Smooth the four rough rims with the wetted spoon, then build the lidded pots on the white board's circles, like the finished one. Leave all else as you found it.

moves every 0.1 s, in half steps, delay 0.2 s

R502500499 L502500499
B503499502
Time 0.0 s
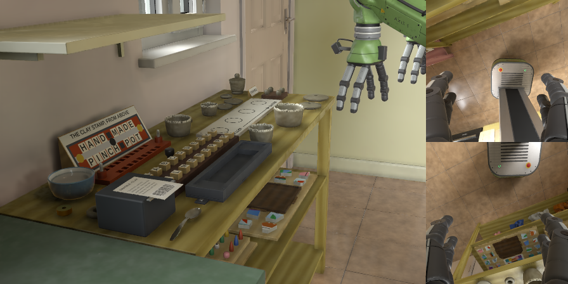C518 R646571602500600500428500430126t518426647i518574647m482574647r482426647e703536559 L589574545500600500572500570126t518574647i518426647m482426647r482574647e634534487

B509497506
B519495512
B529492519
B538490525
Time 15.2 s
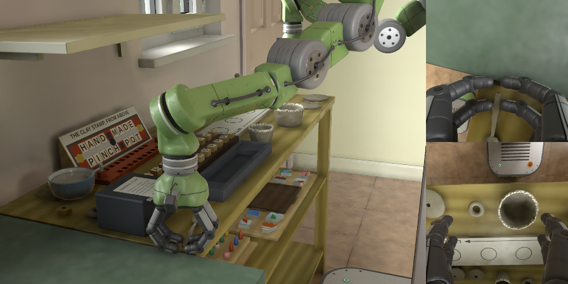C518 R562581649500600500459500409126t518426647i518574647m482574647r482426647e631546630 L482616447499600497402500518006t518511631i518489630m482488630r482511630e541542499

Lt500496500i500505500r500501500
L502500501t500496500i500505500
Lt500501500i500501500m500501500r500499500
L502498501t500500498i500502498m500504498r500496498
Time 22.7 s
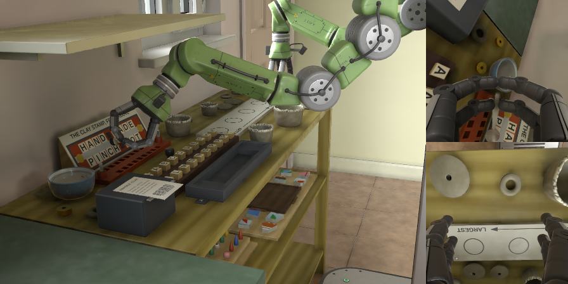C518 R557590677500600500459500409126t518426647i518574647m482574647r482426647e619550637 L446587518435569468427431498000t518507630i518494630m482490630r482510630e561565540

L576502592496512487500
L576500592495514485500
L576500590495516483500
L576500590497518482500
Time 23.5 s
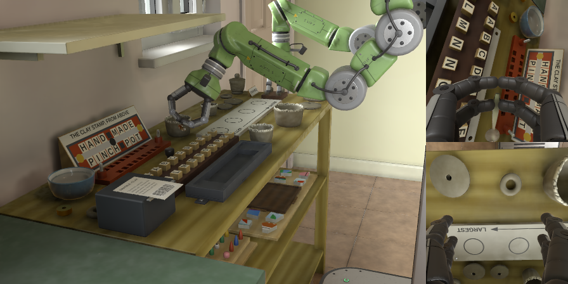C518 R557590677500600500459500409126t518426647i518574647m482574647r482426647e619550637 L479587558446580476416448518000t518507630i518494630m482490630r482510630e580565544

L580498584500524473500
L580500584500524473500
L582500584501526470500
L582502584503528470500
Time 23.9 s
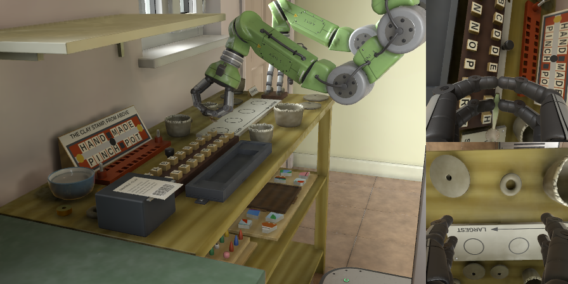C518 R557590677500600500459500409126t518426647i518574647m482574647r482426647e619550637 L496587576457589483413464533000t518507630i518494630m482490630r482510630e581561546

L582504584503528470500
L580506584505528469500
L579508582505528469500
L579512582507528469500
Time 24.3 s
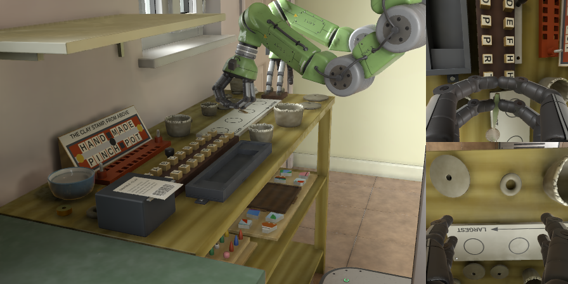C518 R557590677500600500459500409126t518426647i518574647m482574647r482426647e619550637 L513588593473596491415480549000t518507630i518494630m482490630r482510630e580557549

L577516581508528470500e491482524
L574518578508528472500
L561516563508522477500
R501500498 L544514543507516481500
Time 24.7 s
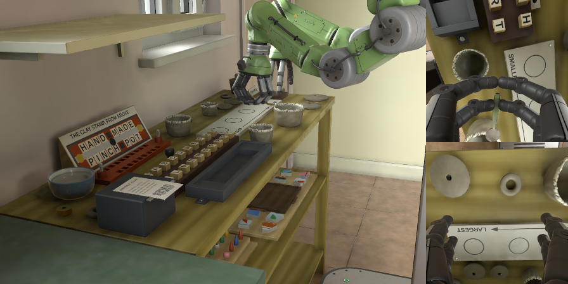C518 R557590677500600500459500409126t518426647i518574647m482574647r482426647e619550637 L529591611492600498424495564000t518507630i518494630m482490630r482510630e578553555

L523508522
L509502508503504497500
hold
hold
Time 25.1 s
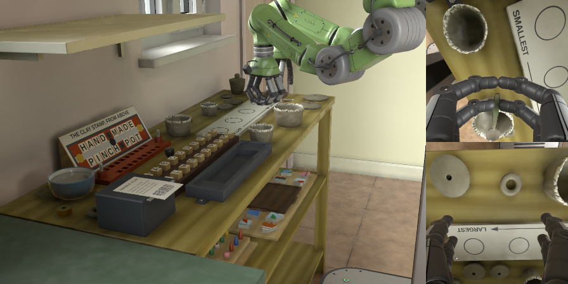C518 R556590677500600500459500409126t518426647i518574647m482574647r482426647e619550637 L537593619502600502430500571000t518507630i518494630m482490630r482510630e577554557

hold
hold
L499500498
L499500496
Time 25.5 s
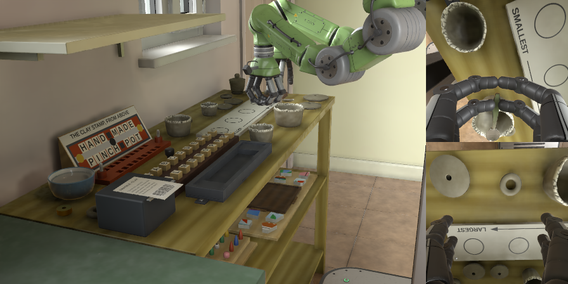C518 R557590677500600500459500409126t518426647i518574647m482574647r482426647e619550637 L537593619502600502430500572000t518507630i518494630m482490630r482510630e577554557

hold
hold
hold
L490502516
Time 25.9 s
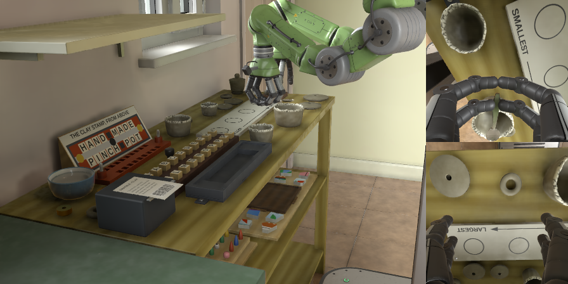C518 R556590677500600500459500409126t518426647i518574647m482574647r482426647e619550637 L537594618502600502430500572000t518507630i518494630m482490630r482510630e577554557

L479506534
L474510544
L474514539
L476514518
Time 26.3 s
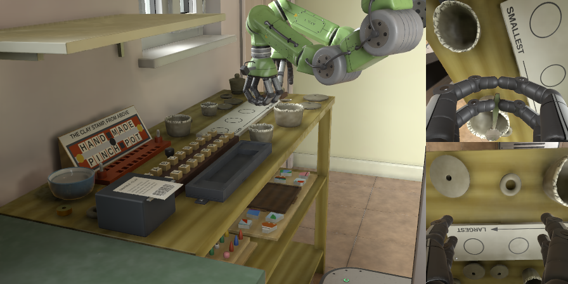C518 R557590677500600500459500409126t518426647i518574647m482574647r482426647e619550637 L534595623503600502430500572000t518507630i518494630m482490630r482510630e574554562

L477512492
L479506473
L481502464
L483498459
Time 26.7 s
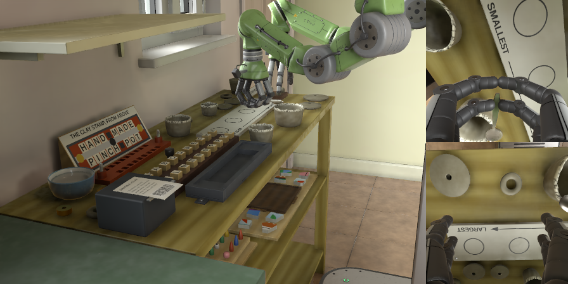C518 R556590677500600500459500409126t518426647i518574647m482574647r482426647e619550637 L528598626503600502430500572000t518507630i518494630m482490630r482510630e571555564

L490498459
L498498459
L506500458
L515498460
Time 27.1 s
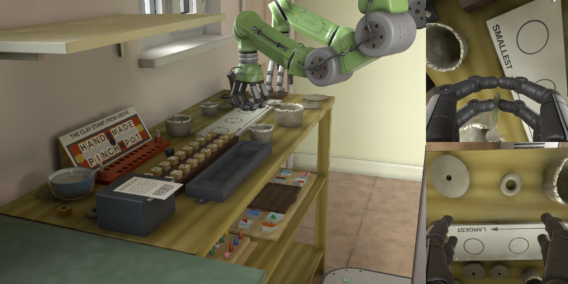C518 R556590677500600500459500409126t518426647i518574647m482574647r482426647e619550637 L525598619502600503430500572000t518507630i518494630m482490630r482510630e572555560

L522500462
L528500468
L534500473
L538498482
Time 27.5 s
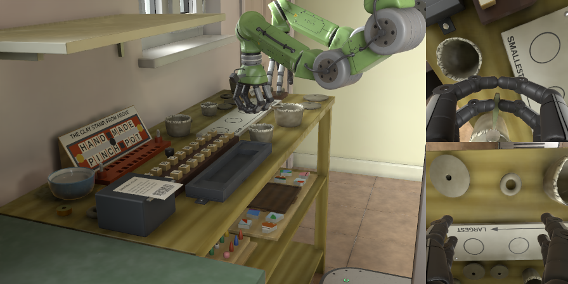C518 R557590677500600500459500409126t518426647i518574647m482574647r482426647e619550637 L528598610502600503430500572000t518507630i518494630m482490630r482510630e578556553

L540500488
L541500498
L541500504
L540498513
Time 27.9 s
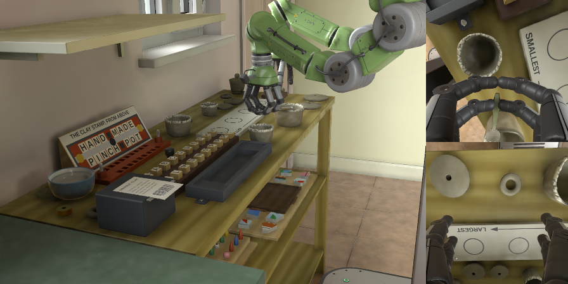C518 R556590677500600500459500409126t518426647i518574647m482574647r482426647e619550637 L536598607502600503430500572000t518507630i518494630m482490630r482510630e583557548

L537498518
L533500526
L526500532
L519500536
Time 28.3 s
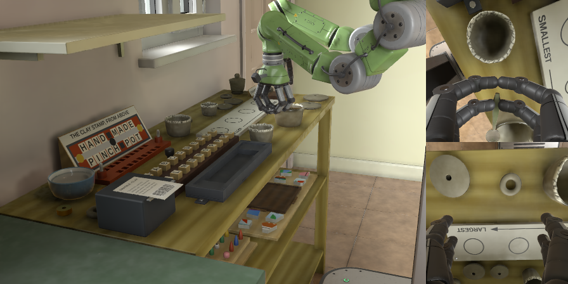C518 R556590677500600500459500409126t518426647i518574647m482574647r482426647e619550637 L544598610502600502430500572000t518507630i518494630m482490630r482510630e584557548

L512498538
L503498539
L497498539
L488498537
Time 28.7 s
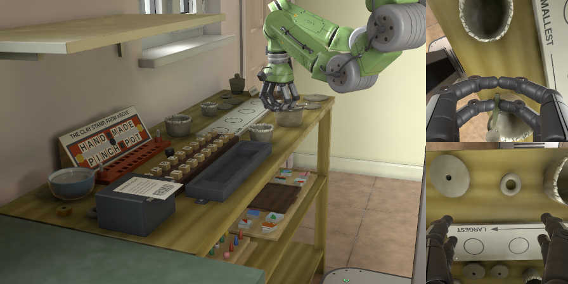C518 R556590677500600500459500409126t518426647i518574647m482574647r482426647e619550637 L547598618502600502430500572000t518507630i518494630m482490630r482510630e582557553

L481498535
L473500529
L469498522
L465498515
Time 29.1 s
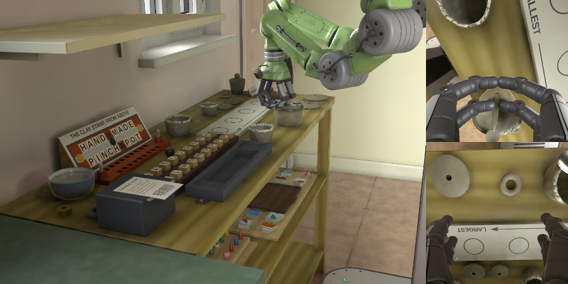C518 R557590677500600500459500409126t518426647i518574647m482574647r482426647e619550637 L544598625503600502430500572000t518507630i518494630m482490630r482510630e578557560

L461498508
L460500500
L460498493
L462498486
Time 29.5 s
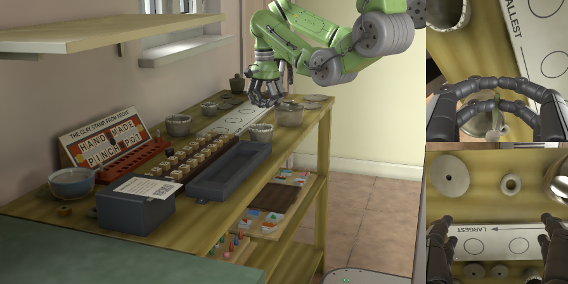C518 R557590677500600500459500409126t518426647i518574647m482574647r482426647e619550637 L536598629503600502430500572000t518507630i518494630m482490630r482510630e574556564

L466498479
L474492477
L486484475
L515480473
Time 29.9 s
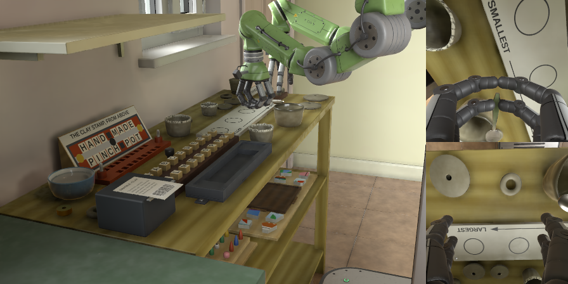C518 R556590677500600500459500409126t518426647i518574647m482574647r482426647e619550637 L529598626503600502430500572000t518507630i518494630m482490630r482510630e571555564

L540480473
L534486481
hold
hold
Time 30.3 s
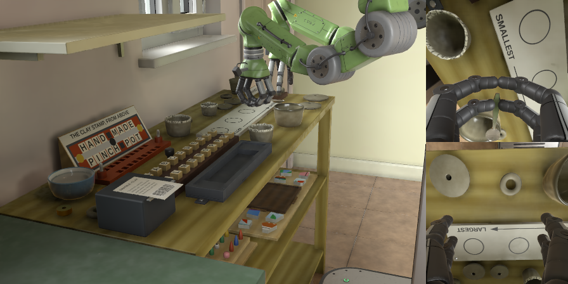C518 R556590677500600500459500409126t518426647i518574647m482574647r482426647e619550637 L532594621502600503430500572000t518507630i518494630m482490630r482510630e575554560

L500500500
hold
hold
L495496504500494500500
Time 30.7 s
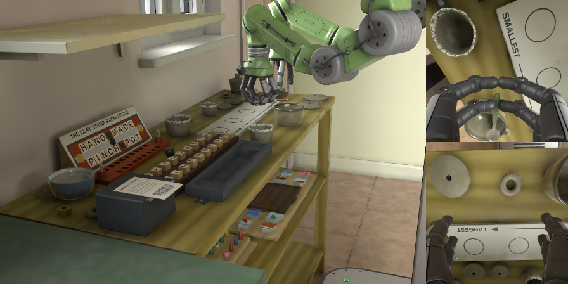C518 R556590677500600500459500409126t518426647i518574647m482574647r482426647e619550637 L532594621502600502430500572000t518507630i518494630m482490630r482510630e575554560

L487496512500486500500
L473498523500476500500
L465498529500468500500
L460500533500464500500
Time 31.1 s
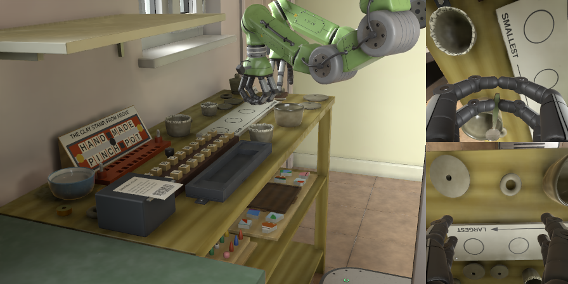C518 R557590677500600500459500409126t518426647i518574647m482574647r482426647e619550637 L531593622502600502426500567000t518507630i518494630m482490630r482510630e572554563

L460502533500462500500
L461504531502462501500
L461506531502462501500
L460506533501464502500
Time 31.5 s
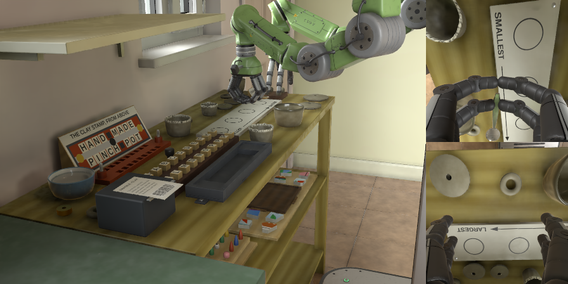C518 R556590677500600500459500409126t518426647i518574647m482574647r482426647e619550637 L522594629502600502411501545000t518507630i518494630m482490630r482510630e566553570

L460506533501464502500
L460508533502464501500
L460508533502462501500
L460506533500462500500
